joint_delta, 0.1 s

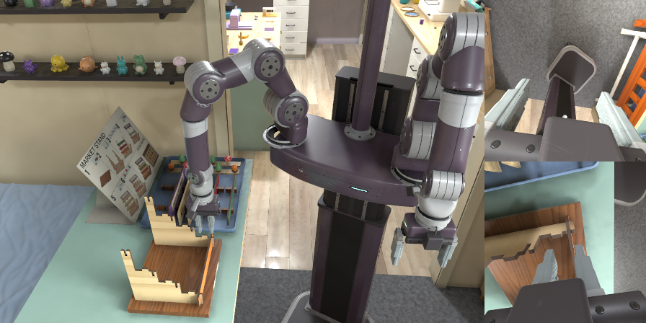R joints 39 26 63 90 47 1 70, 274 -357 124, 1 0 -100, -42 91 0, 27. L joints 17 1 27 135 -1 16 9, 268 252 313, 0 0 -100, 43 -90 0, 94. Torso joints 949. Base. Camera 999 246 1054, -69 -43 -59, -51 86 -4

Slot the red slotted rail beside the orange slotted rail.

R611458564483446495443500 L500500500500499499501500 B500500500
